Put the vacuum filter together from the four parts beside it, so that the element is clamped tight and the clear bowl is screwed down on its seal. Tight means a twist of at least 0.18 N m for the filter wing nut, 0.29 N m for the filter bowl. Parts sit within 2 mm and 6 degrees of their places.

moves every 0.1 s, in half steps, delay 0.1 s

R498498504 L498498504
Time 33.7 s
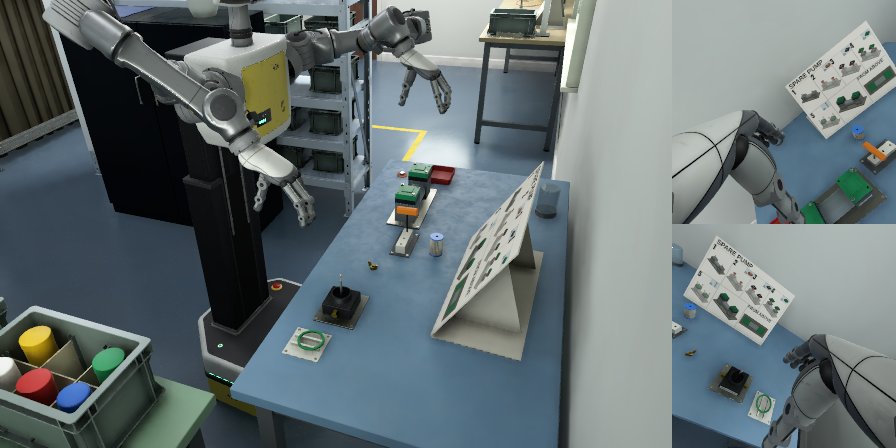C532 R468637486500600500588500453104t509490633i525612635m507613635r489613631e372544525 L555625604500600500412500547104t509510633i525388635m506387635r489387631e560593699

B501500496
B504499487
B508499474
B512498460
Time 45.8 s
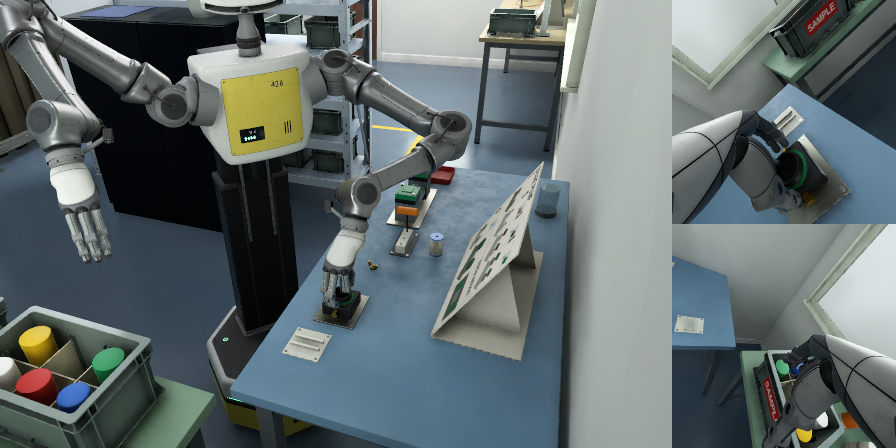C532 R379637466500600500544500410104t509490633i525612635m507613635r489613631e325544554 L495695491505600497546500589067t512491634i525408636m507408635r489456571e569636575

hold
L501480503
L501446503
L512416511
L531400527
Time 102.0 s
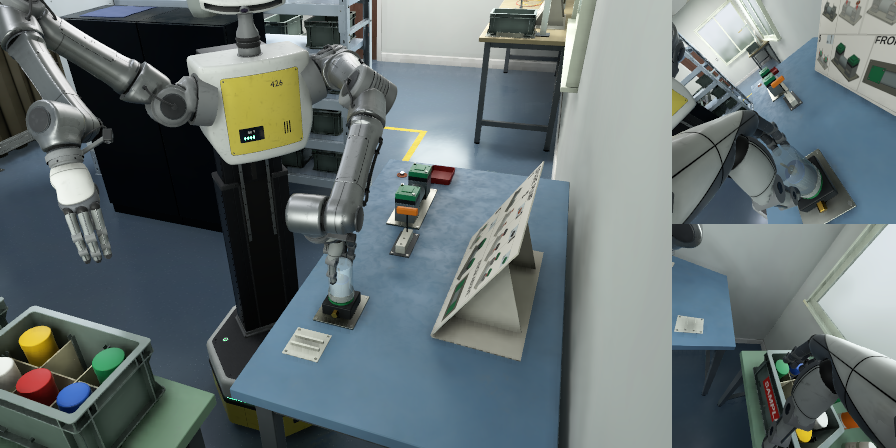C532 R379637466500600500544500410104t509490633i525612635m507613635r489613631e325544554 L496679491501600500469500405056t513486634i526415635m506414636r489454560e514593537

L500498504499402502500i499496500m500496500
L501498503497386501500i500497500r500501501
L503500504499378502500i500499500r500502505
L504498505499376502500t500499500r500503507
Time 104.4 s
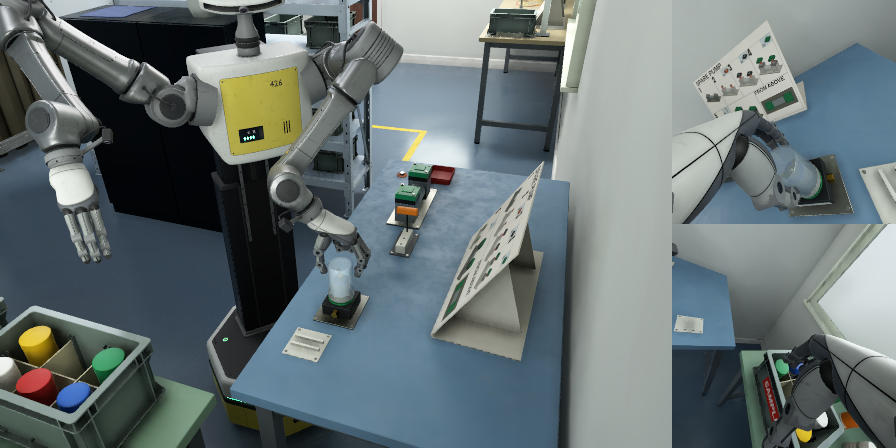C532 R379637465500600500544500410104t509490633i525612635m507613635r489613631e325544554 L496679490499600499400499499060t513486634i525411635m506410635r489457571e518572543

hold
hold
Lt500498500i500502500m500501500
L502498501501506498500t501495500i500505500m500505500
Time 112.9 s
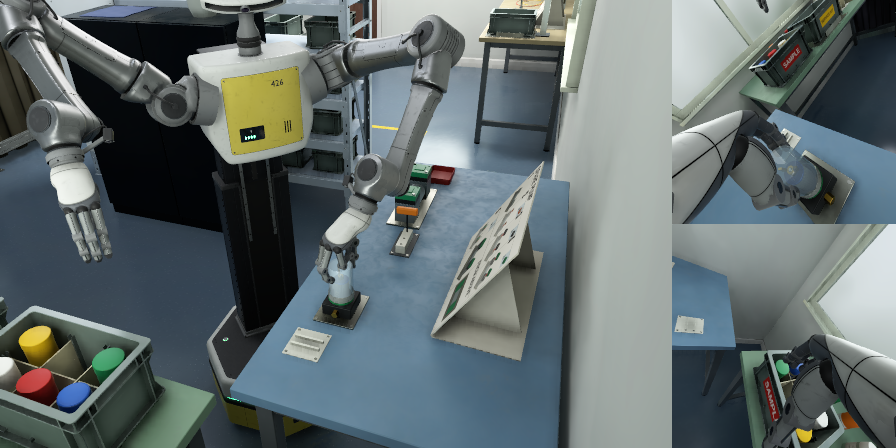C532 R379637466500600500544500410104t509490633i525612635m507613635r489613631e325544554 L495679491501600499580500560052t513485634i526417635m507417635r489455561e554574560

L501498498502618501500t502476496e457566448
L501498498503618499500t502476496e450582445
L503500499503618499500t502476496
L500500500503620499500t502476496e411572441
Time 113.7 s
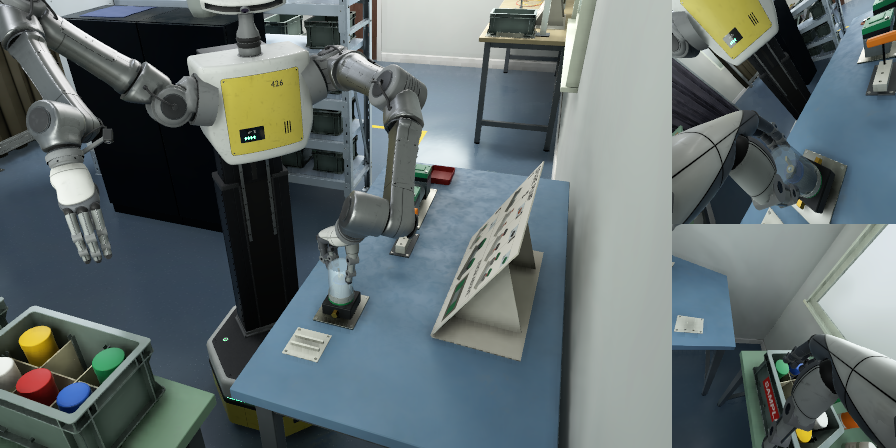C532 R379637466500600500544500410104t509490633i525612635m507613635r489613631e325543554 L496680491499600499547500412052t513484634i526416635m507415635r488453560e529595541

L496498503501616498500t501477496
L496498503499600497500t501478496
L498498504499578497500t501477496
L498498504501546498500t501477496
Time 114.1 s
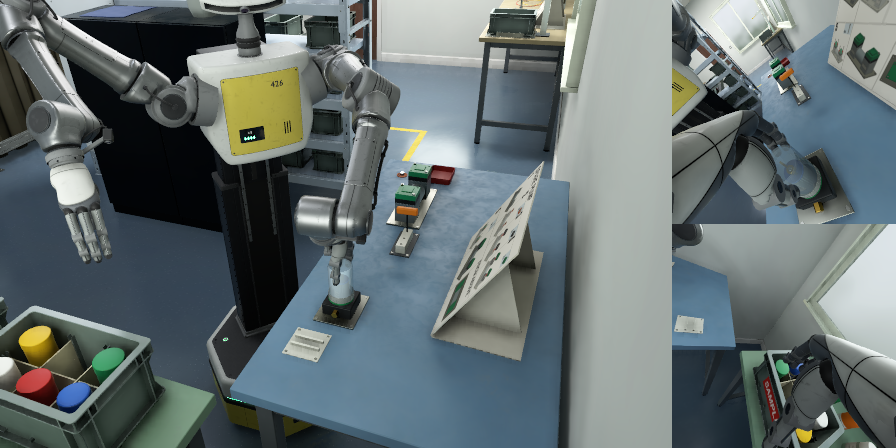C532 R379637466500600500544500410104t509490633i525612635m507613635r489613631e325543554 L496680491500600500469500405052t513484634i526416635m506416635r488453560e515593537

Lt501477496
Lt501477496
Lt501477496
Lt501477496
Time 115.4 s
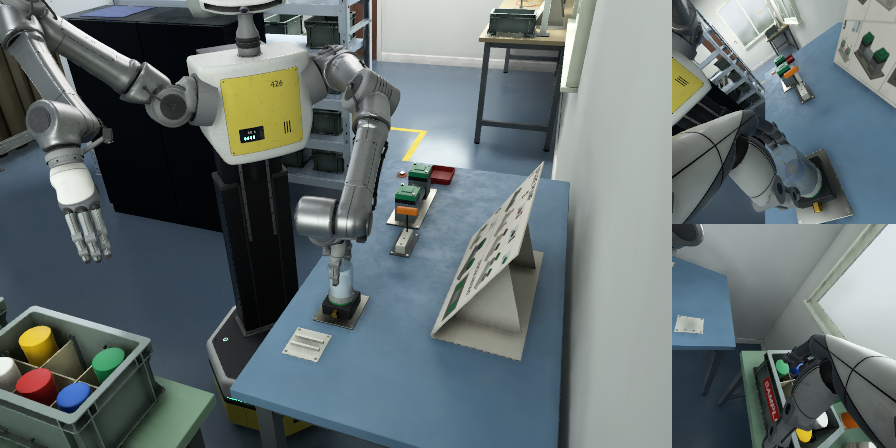C532 R379637466500600500544500410104t509490633i525612635m507613635r489613631e325543554 L495680491501600500489500401057t513487634i526413635m507413635r488453560e516595537

L503498504499380502500i500498500r500501502
L503498504499376502500r501503506e595500533
L503498504498376504500t500499500r501503507
L501498503496376503500r500502507
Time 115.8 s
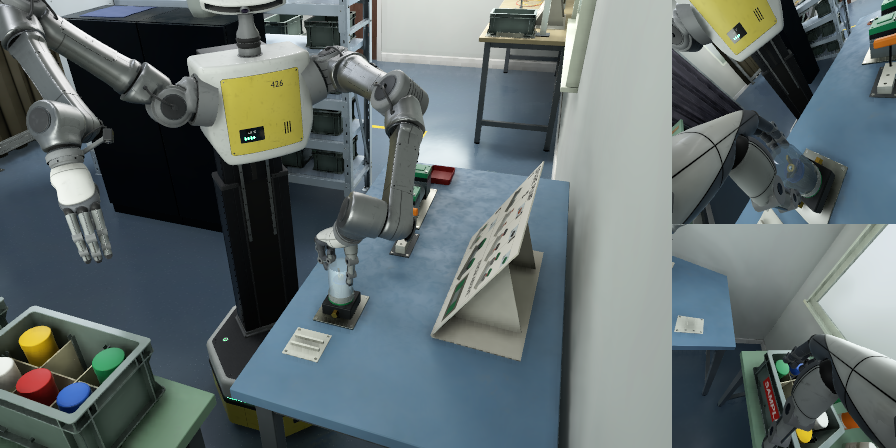C532 R379637466500600500544500410104t509490633i525612635m507613635r489613631e325543554 L496680490502600500568499426062t512489634i526411635m507411635r489455564e532598542

L500496504496376503500r500501505e602462564
L501496503498376504500
L501496503496374503500r500500502
L501496503496376503500
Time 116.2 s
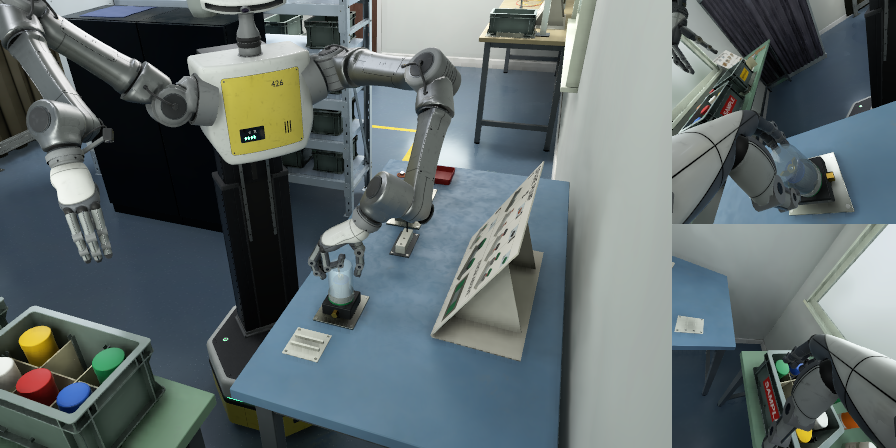C532 R379637466500600500544500410104t509490633i525612635m507613635r489613631e325543554 L495680490502600501600498496061t512488634i526411635m507411635r489457570e552590554

L500494504496376503500
L498496504496376503500
L498496504496376500500
L499496502496378498500e393412467
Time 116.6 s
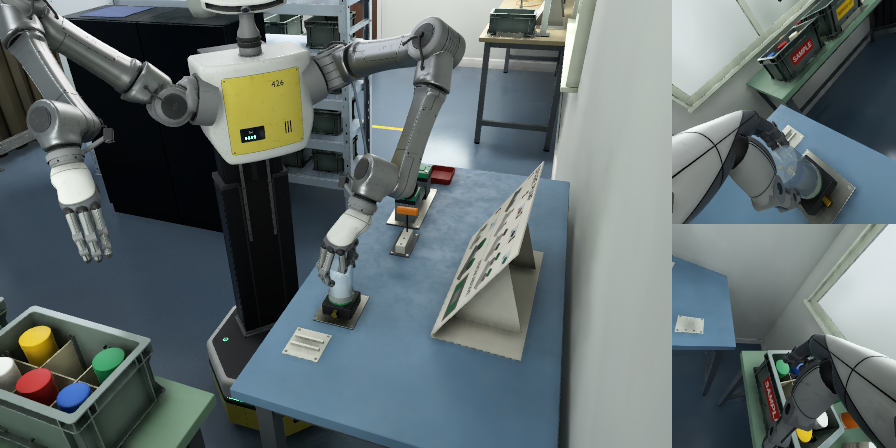C532 R379637466500600500544500410104t509490633i525612635m507613635r489613631e325543554 L495680490499600502556499583061t512488634i526411635m507411635r489457571e554574560

L502496501496376498500e406452465
L505498503497376496500e441500465
L508500506498386495500t501496500e471536465
L506502510501402494500e465538464
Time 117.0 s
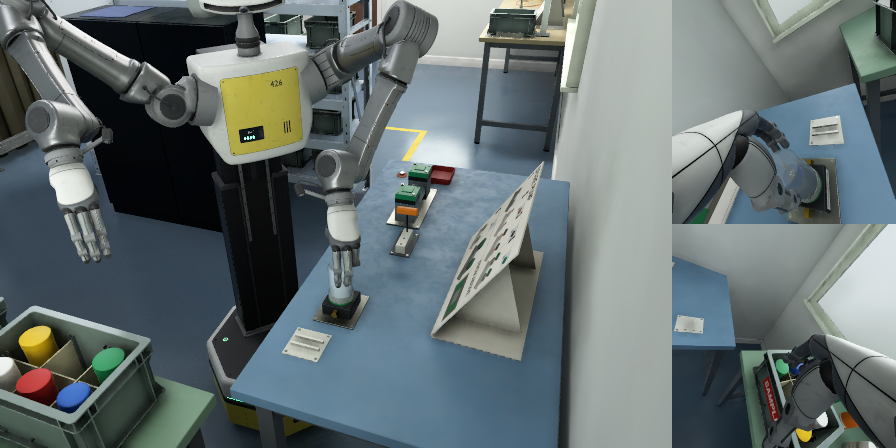C532 R379637466500600500544500410104t509490633i525612635m507613635r489613631e325544554 L495679490498600499471500596063t512490634i526411635m507411635r489457571e538563554

L503502508503430495500e457522469
L499500506500466496500t500497500
L498496504
hold
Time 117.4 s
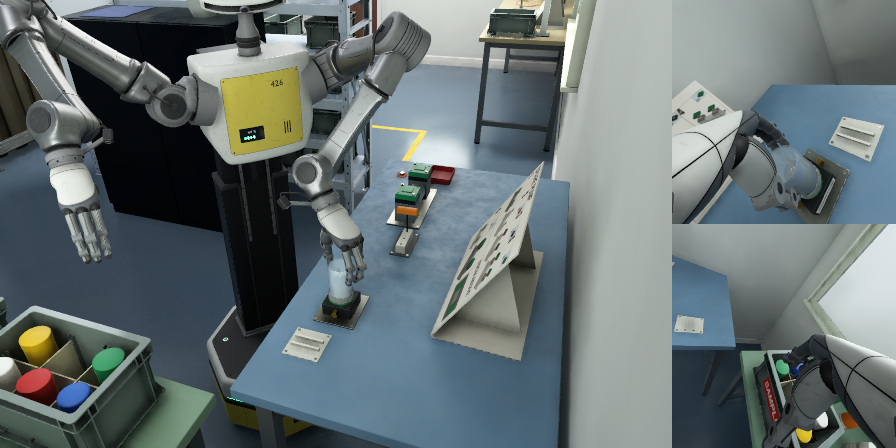C532 R379637466500600500544500410104t509490633i525612635m507613635r489613631e325543554 L496680490499600500435500576060t512487634i526411635m507411635r489457571e533568549

hold
Lt500499500i500504500m500504500
L501498503501508498500t500501500i500507500m500507500
L501498503501532498500i500505500m500505500
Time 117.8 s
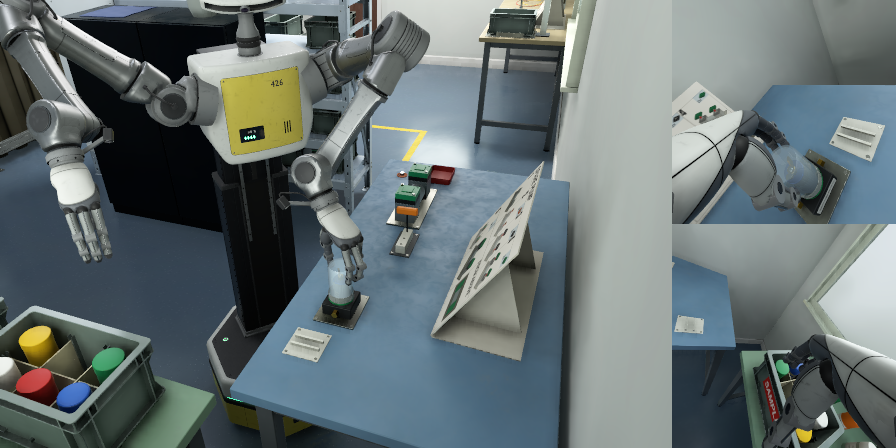C532 R379637466500600500544500410104t509490633i525612635m507613635r489613631e325543554 L496680490500600500435500576058t512487634i526413635m507413635r489457571e532568549

L501498503500562500500i500505500m500505500
L501498503501590503500t500495500i499502500m500502500e576512537
L501500503501610503500t501486499i499506499m500505498r500500498e583514545
L500500504501620503500t502478497i499509498m500508497r500500497
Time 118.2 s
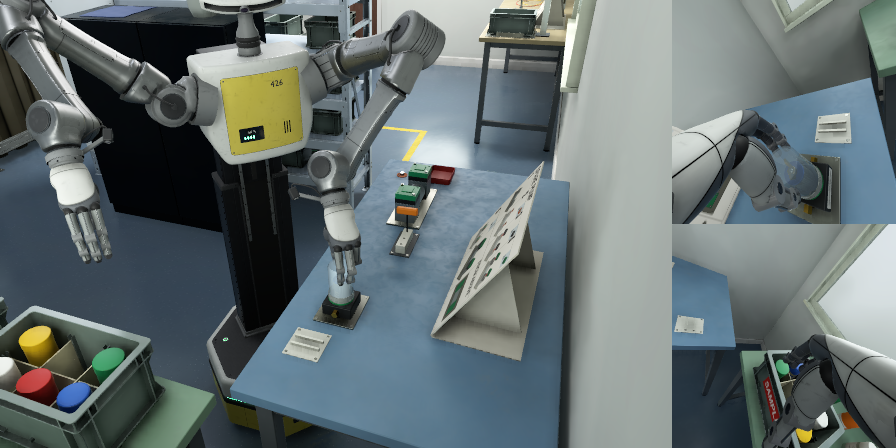C532 R379637466500600500544500410104t509490633i525612635m507613635r489613631e325543554 L495679490501600501480500598054t512487634i526417636m506417636r489457571e542569554

L502498505499622502500t501477496i499510498m500509497r500500497
L503498504499622502500t501476496i499511498m500511497r500500497
L501498503501622503500t501477497m500511498r500500497
L502498501501620503500t501477497r500500497e490530479
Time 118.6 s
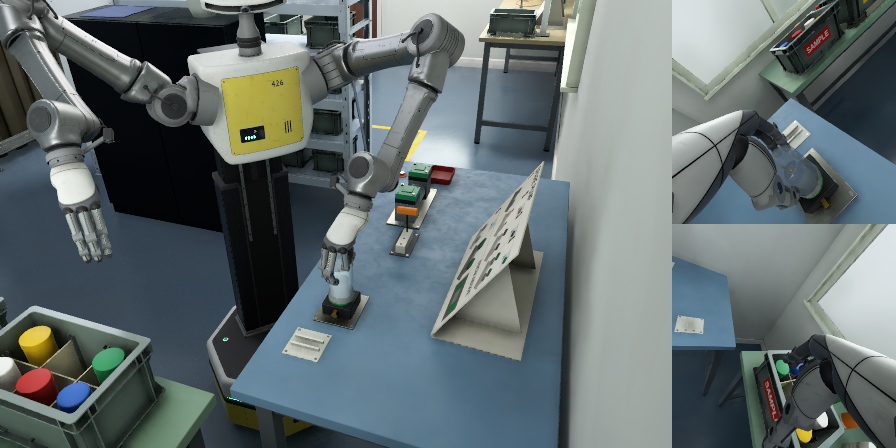C532 R379637466500600500544500410104t509490633i525612635m507613635r489613631e325544554 L495680491502600500562499578051t513485634i526418635m506417635r489457567e554572561

L504498502501620503500t501477497r500499497
L502498501502622501500t501476496r500499497
L502498501502622501500t501477496r500499497e452576444
Re494508495 L502498501502622501500t501477496
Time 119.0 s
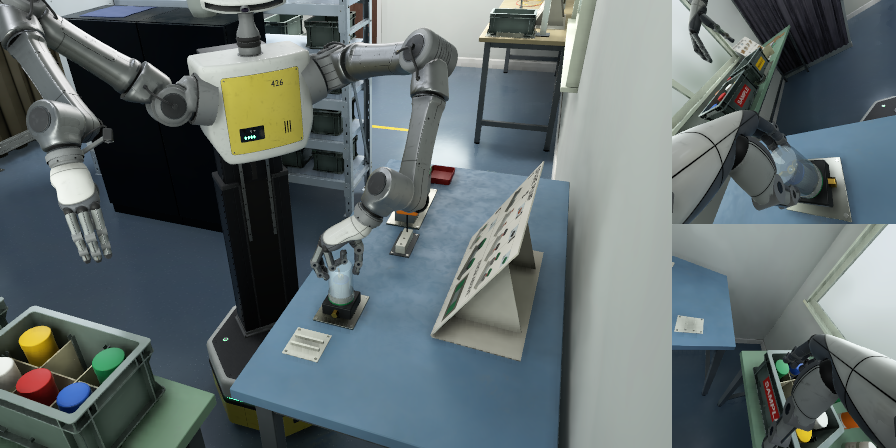C532 R379637466500600500544500410104t509490633i525612635m507613635r489613631e325544554 L495680491501600499600499502051t513485634i526418635m506418635r489456563e549579555

L502498501503620499500t501477496r500499498e423580440
L500500500501620498500t501478496m500512497
L502500501501618498500t500478496i498512498r500498499
L501498503501612498500t500479497
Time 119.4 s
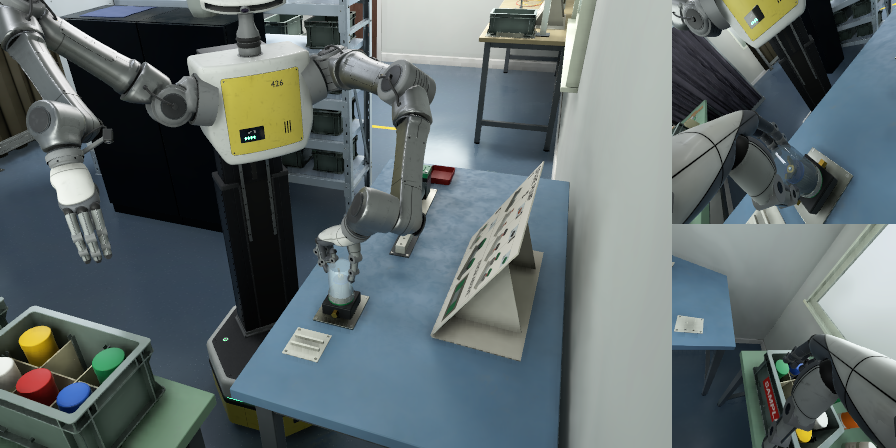C532 R379637466500600500544500410104t509490633i525612635m507613635r489613631e325544554 L496680491499600499567500425051t513484634i526417635m506417635r489454561e536593544

L499498502502604496500t500479497e418532471
L499498502502594496500t500479497
L499498502501584498500t500479496
L499498502499574497500t500479496
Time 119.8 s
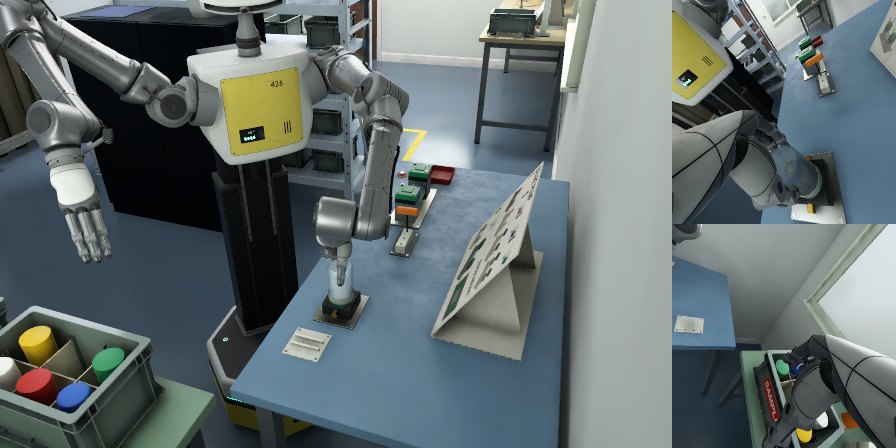C532 R379637466500600500544500410104t509490633i525612635m507613635r489613631e325544554 L496680491499600500501500400051t513484634i526417635m506417635r489453560e521597538

L499498502499566497500t500479496
L499498502501556498500t500479497
L499498502501544498500t500479497
L499498502500526500500t500479497
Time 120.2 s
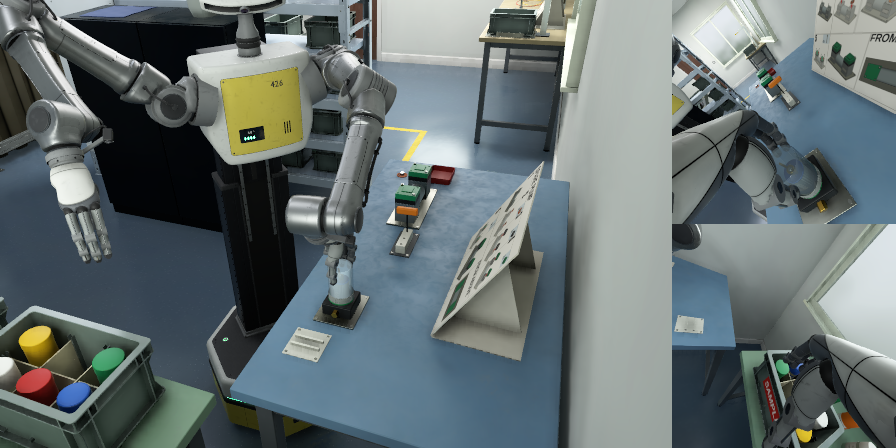C532 R379637466500600500544500410104t509490633i525612635m507613635r489613631e325544554 L496680491500600500461500408051t513484634i526417635m506417635r489453560e514593537

Lt499479496
L499498502498504499500t499479496i499513498
Lt499479496
Lt499479497
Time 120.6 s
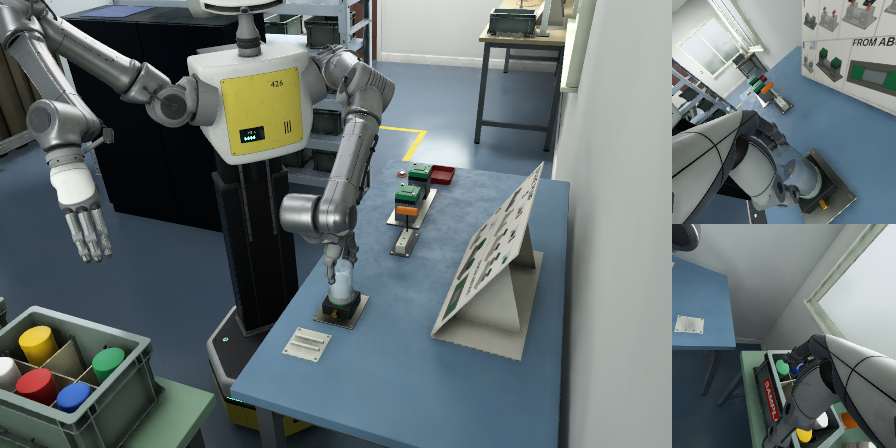C532 R379637466500600500544500410104t509490633i525612635m507613635r489613631e325544554 L496680491500600500451500413051t513484634i525417635m506417635r489453560e513591537

L499498502500500500500t499484498i499510499m501509498
L501498503500498500500t500495500i500503500m500503500
L501498503500492500500t500501500i500499500m499500500
L498498504500480500500m500499500
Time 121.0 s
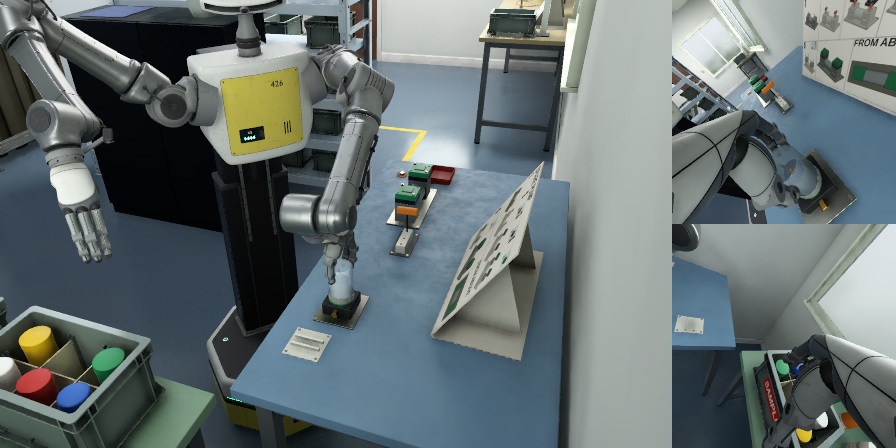C532 R379637466500600500544500410104t509490633i525612635m507613635r489613631e325544554 L496680491501600500453500412053t513485634i526416636m506416636r489453560e513591537

L498498504499466502500i500499500
L501498503499444502500t500501500m500499500
L501500503500424500500t500503500i499498500m500498500
L500500504500414500500t499504500i499497500m500497500
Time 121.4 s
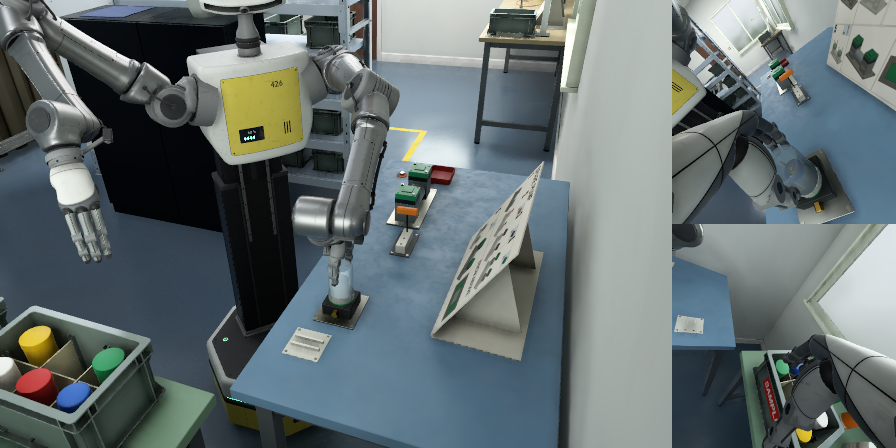C532 R379637466500600500544500410104t509490633i525612635m507613635r489613631e325544554 L496680491501600500483500402057t513486634i526414636m506414636r489453560e516595537

L503500504499418502500t500502500e546520510
L503498504499448502500r500501503
Lt500499500r500503506
Lm501500500r500503507
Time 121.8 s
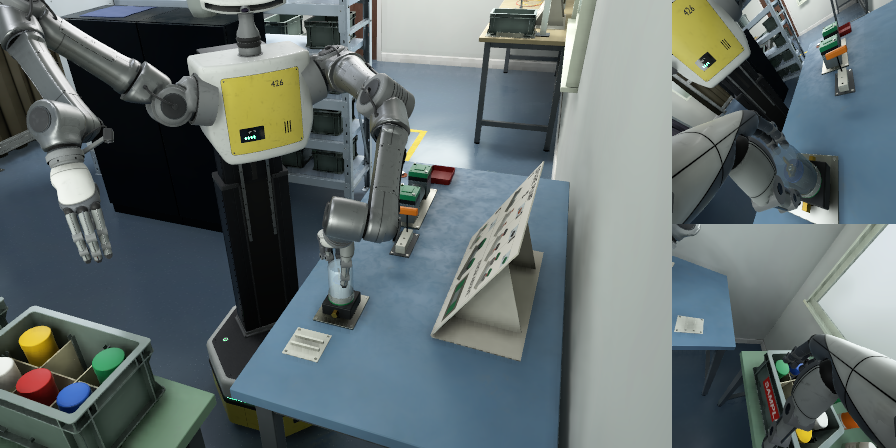C532 R379637466500600500544500410104t509490633i525612635m507613635r489613631e325544554 L496680491500600501529500404062t512489634i525411636m506411636r489454562e524599539

Lt500499500r500502507
Lt500498500i501501500m501502499r500501505
Lt501495500i501505500m500506499r500500503
L503498504500506500500t501492500i500508500
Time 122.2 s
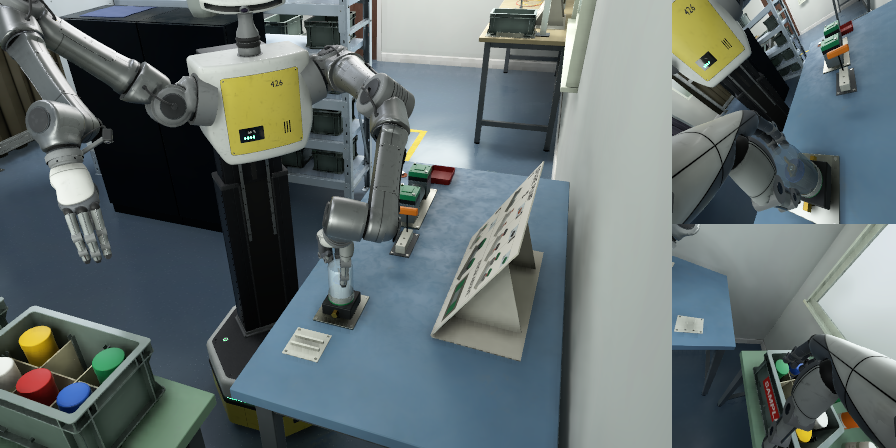C532 R379637466500600500544500410104t509490633i525612635m507613635r489613631e324544554 L495680491500600500529500404059t512487634i526412636m507412635r489457571e524599539

L500498504500532500500t501495500i500505500m500505500
L501498503498560499500i500502500m500501500
L501498503498570499500t501488499i499505499m500505499r500500498
L503498504500564500500t501480497i499509499m500509498r500500497
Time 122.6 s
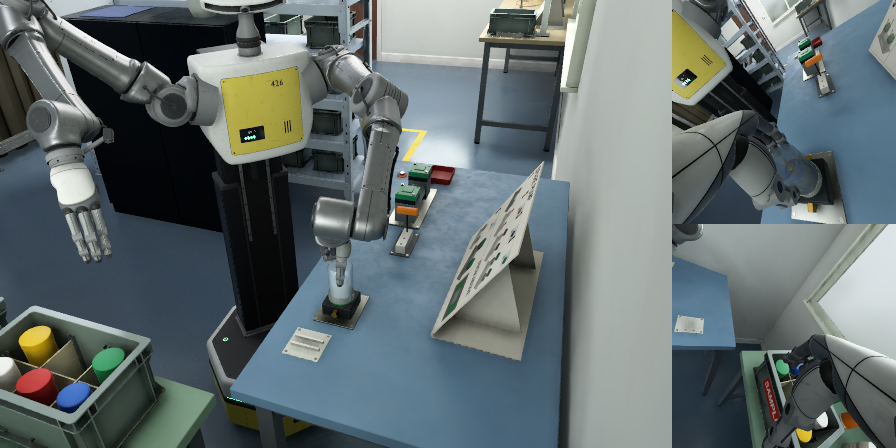C532 R379637466500600500544500410104t509490633i525612635m507613635r489613631e325544554 L495680491500600500501500400054t513484634i526414636m506415635r489457571e520598538

L503498504501558498500t501479496i499512498m500511497r500500497
L503498504501552498500t501478496i499513498m501512497r500500497
L502498505501544498500t501479496r500500497
L502498505500536500500t501479496r500500497
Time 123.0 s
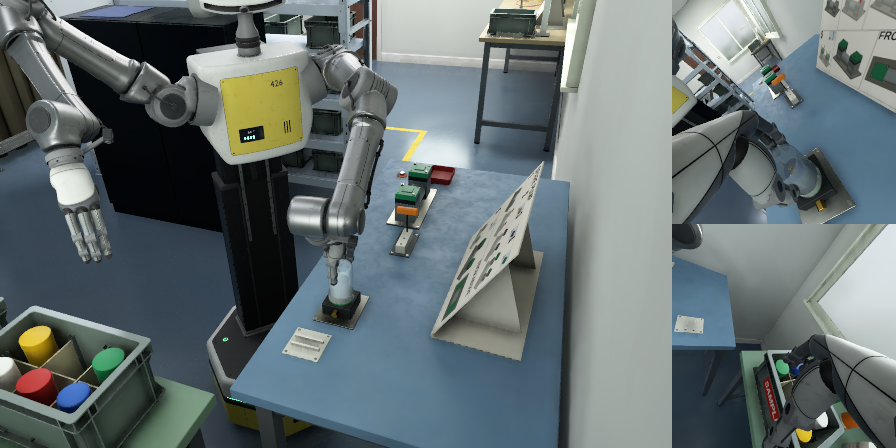C532 R379637466500600500544500410104t509490633i525612635m507613635r489613631e325544554 L496680491500600500463500407051t513483634i525415635m505416635r489456567e515594537

L502498505500522500500t501478496r500499497
Lt500478496m502510498r500499497
L504498502t500478496r500499497
L504498502498504499500t500478496
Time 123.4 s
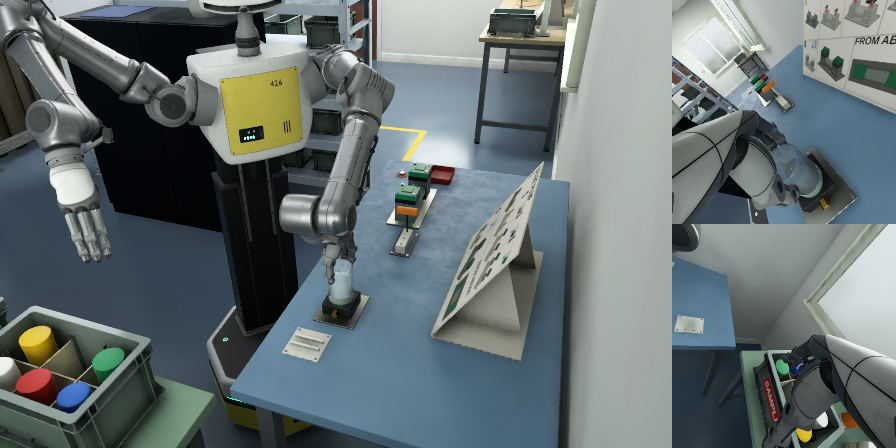C532 R379637466500600500544500410104t509490633i525612635m507613635r489613631e325544554 L495680491500600500452500412051t513483634i525415635m505417635r489456563e513592537

Lt500478496r500499498
Lt500478496
Lt499483497i500509499m501507498
L504496502t500494500i500503500m500502500
Lt500501500i500499500m500499500r500501501
hold
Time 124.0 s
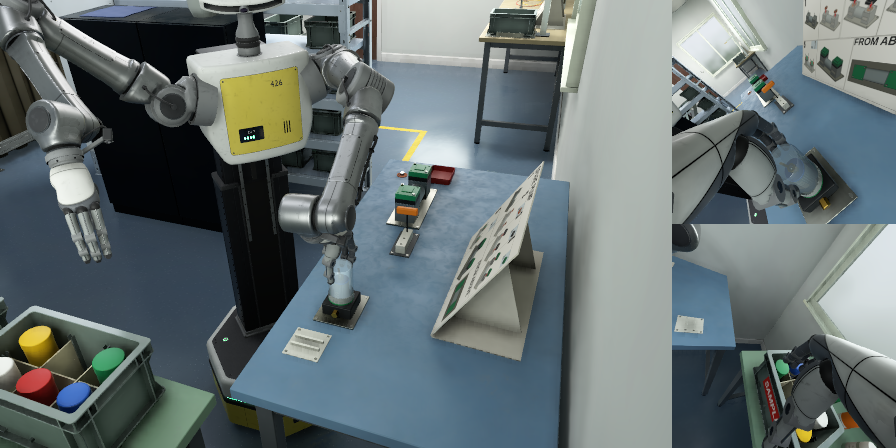C532 R379637466500600500544500410104t509490633i525612635m507613635r489613631e324544554 L495680491500600500452500412051t513483634i525415635m505417635r489454561e513592537

L504496502500502500500i500499500m501499500
Lt500501500i500499500
L501494503t500502500i500497500m500498500
L500484504t499506500i500494500m500493500r500500503
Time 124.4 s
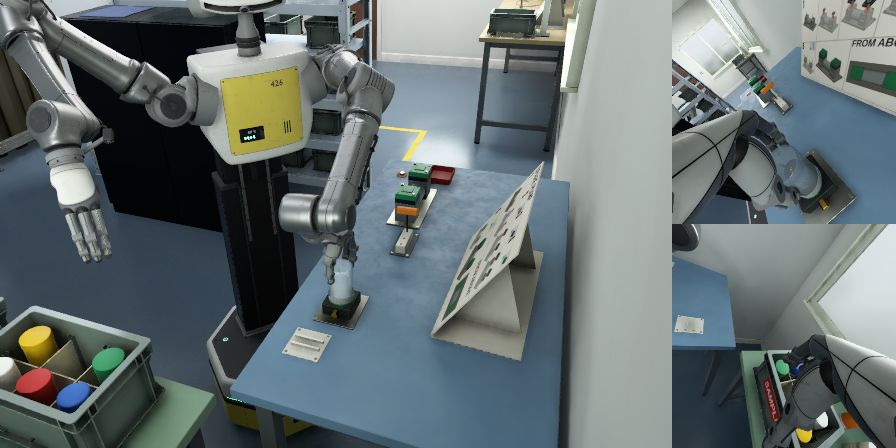C532 R379637466500600500544500410104t509490633i525612635m507613635r489613631e325544554 L496680491500600500451500413056t513486634i525413635m505414636r489455562e513591537

L500468504t499508500i500491500m501488499r500501506
L501436503t499509500i501490500m501489500r500501506
L501406503i501494500m501494500r500501506e496442512
L502390505e494432515
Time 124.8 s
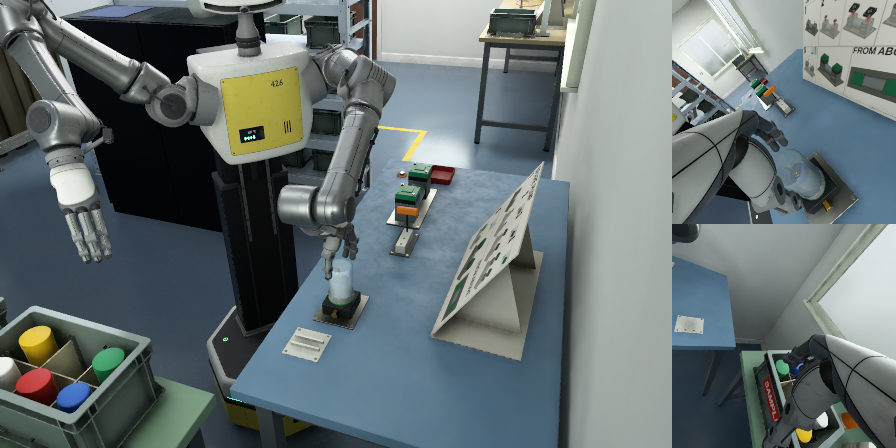C532 R379637466500600500544500410104t509490633i525612635m507613635r489613631e325544554 L496673491501600500451500413075t511494634i525404636m506403635r489456567e514587538

L500394504
L501424503r500500501
L501458503
L501482503
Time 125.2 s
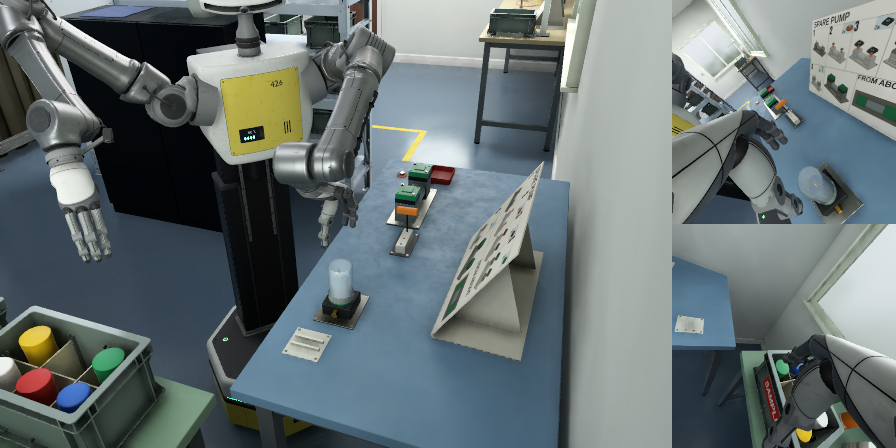C532 R379636466500600500544500410104t509490633i525612635m507613635r489613631e325544554 L495652491501600500451500413080t511497634i526401636m506401635r489457571e513573541

L501488503
hold
hold
hold
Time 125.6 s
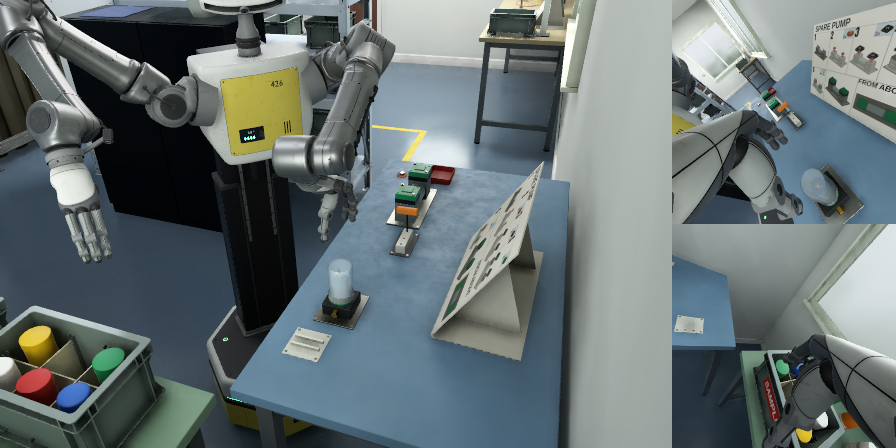C532 R379637466500600500544500410104t509490633i525612635m507613635r489613631e325544554 L495650491500600500451500413080t511497634i526401636m506401635r489457571e513572542

hold
hold
hold
hold
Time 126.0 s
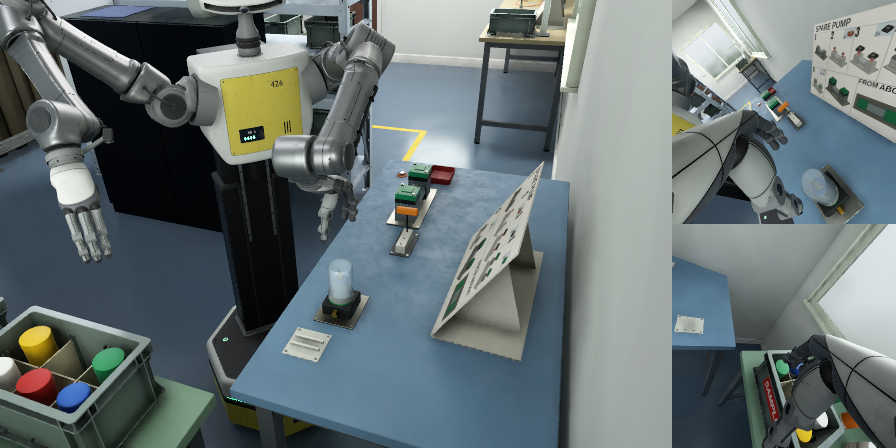C532 R379637466500600500544500410104t509490633i525612635m507613635r489613631e325544554 L495650491500600500451500413080t511497634i526401636m506401635r489457571e513572542

hold
hold
hold
hold
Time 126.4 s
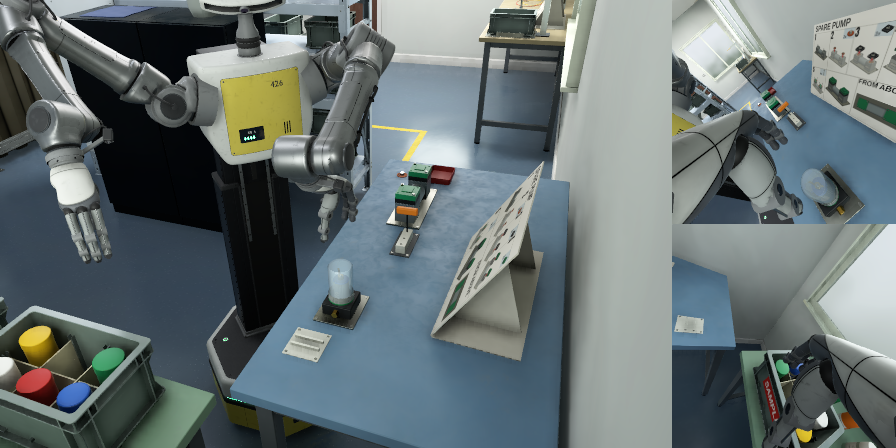C532 R379637466500600500544500410104t509490633i525612635m507613635r489613631e325544554 L495650491501600500451500413080t511497634i526401636m506401635r489457571e513572542

done
